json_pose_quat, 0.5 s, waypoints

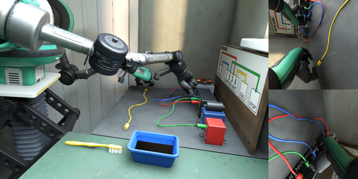R 685 40 40, 52 -42 -74, 30 91 -30, 3, tips 19 34 105, 19 59 108, 7 46 63, -10 44 56, -22 42 51. L 494 252 33, 24 60 -76, -93 37 -1, 14, tips 17 -26 106, 17 -67 108, 7 -43 74, -10 -40 66, -22 -39 60. Base. Camera 327 -691 329, 10 94 -32, 99 -10 1
{"right": {"position": [0.685, 0.040, 0.040], "rotation": [0.300, 0.096, 0.929, -0.195], "gripper": 0.003, "thumb": [0.019, 0.034, 0.105], "index": [0.019, 0.059, 0.108], "middle": [0.007, 0.046, 0.063], "ring": [-0.010, 0.044, 0.056], "little": [-0.022, 0.042, 0.051]}, "left": {"position": [0.494, 0.252, 0.033], "rotation": [0.288, -0.529, 0.775, 0.191], "gripper": 0.014, "thumb": [0.017, -0.026, 0.106], "index": [0.017, -0.067, 0.108], "middle": [0.007, -0.043, 0.074], "ring": [-0.010, -0.040, 0.066], "little": [-0.022, -0.039, 0.060]}, "base": [0.000, 0.000, 0.000]}

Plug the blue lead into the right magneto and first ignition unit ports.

{"right": {"position": [0.673, 0.044, 0.039], "rotation": [0.317, 0.096, 0.923, -0.198], "gripper": 0.007, "thumb": [0.019, 0.032, 0.106], "index": [0.019, 0.062, 0.108], "middle": [0.007, 0.045, 0.067], "ring": [-0.010, 0.043, 0.058], "little": [-0.021, 0.041, 0.051]}, "left": {"index": [0.017, -0.068, 0.108], "middle": [0.007, -0.043, 0.075], "ring": [-0.010, -0.040, 0.065], "little": [-0.021, -0.039, 0.060]}}
